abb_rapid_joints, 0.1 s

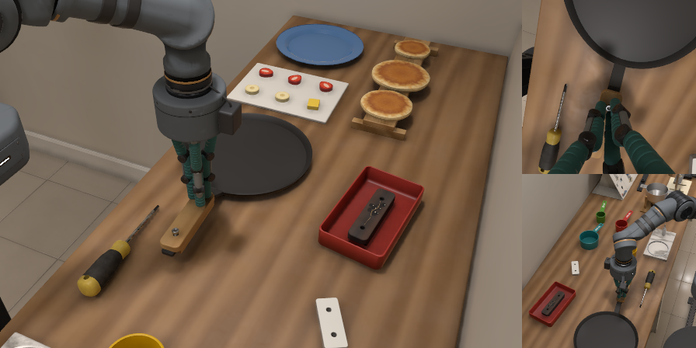R joints 66 -118 53 61 -22 78 59, 418 237 64, 1 0 -100, 47 88 0, 9. Torso joints 781. Camera 758 -301 647, -30 70 -65, 91 40 1
MoveAbsJ [65.5,-118.0,53.2,60.8,-22.2,77.7,58.9], vmax, fine, tool0;
g_MoveTo 9.1;
Set_torso [780.7];

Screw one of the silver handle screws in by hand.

MoveAbsJ [68.1,-120.0,54.4,58.3,-22.4,78.8,84.9], vmax, fine, tool0;
g_MoveTo 6.7;
